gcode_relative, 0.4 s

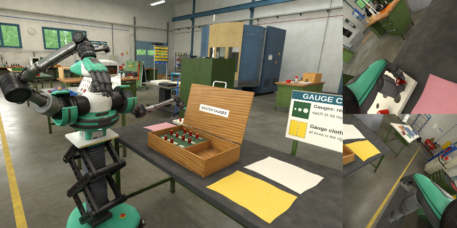R 470 -210 441, 0 0 -100, 100 0 0, 96, tips 15 -12 123, 21 106 124, 4 106 125, -13 107 122, -28 104 102. L 181 775 54, 0 0 -100, -63 -77 0, 9, tips 15 -32 124, 23 -53 124, 6 -59 125, -10 -41 57, -22 -41 52. Base. Camera 1242 -667 573, -64 73 -25, 75 66 3

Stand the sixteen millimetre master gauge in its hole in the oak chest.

T2 G91 G1 X0.3 Y-1.3 Z31.7 A0.0 B0.0 C0.0 S0.0
T2 M100 (ring) 0.1 -0.8 -1.2
T2 M100 (little) -0.2 -0.3 -1.0
